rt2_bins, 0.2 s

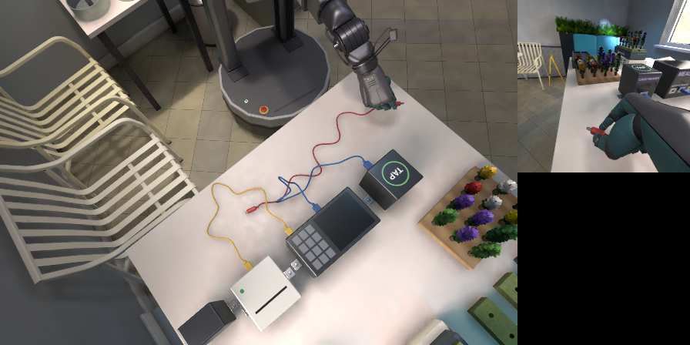R 727 14 58, 23 49 -84, 91 -42 0, 0, tips 18 39 122, 16 61 122, 7 32 70, -8 29 64, -17 31 57. Base. Camera 1014 -484 906, -34 8 -94, 49 87 -10

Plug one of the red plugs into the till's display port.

0 136 98 137 128 128 110 255 128 128 128 128 128 128 128 128 128 128 128 128 128 128 128 128 128 128
